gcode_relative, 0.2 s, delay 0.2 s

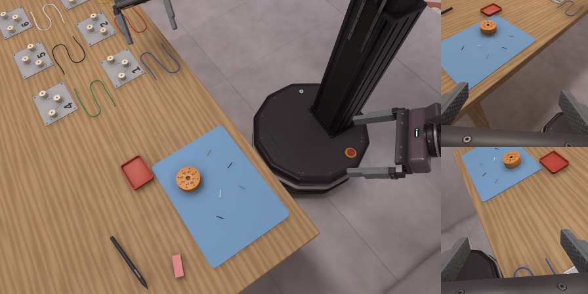R 522 -171 168, 11 74 -66, 93 -31 -19, 110. L 283 333 173, 61 -56 -57, -69 -72 -3, 110. Camera 623 468 764, -15 -41 -90, -88 47 -6

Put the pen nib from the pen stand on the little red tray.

T1 G91 G1 X0.1 Y-0.1 Z-17.4
T2 G91 G1 X-0.4 Y0.0 Z-17.8
